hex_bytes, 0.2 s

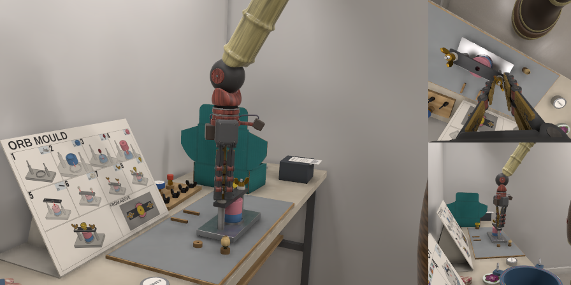R 31 311 1020, 0 100 1, 9 1 -100, 22. Camera 1259, 1 19 98, 100 -4 0

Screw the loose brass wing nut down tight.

8018068087F57EED46D7A
